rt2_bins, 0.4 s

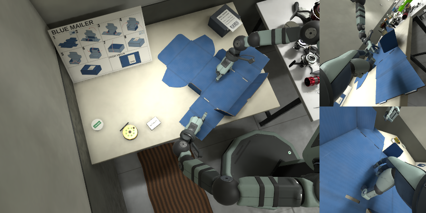R 553 -111 9, -12 2 -99, 22 98 -1, 41, tips 12 2 98, 13 76 99, 5 37 62, -8 34 55. L 514 179 68, 6 -43 -90, -12 89 -43, 0, tips 28 -66 79, 24 -93 102, 5 -34 54, -8 -32 49. Base. Camera 478 509 1291, 18 -22 -96, -80 -60 -1

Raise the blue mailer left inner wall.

0 128 128 128 128 128 128 119 128 128 128 128 128 128 128 128 128 128 128 128 128 128 128 128 128 128 42 119 184 149 123 131 130 127 93 169 127 104 168 128 128 128
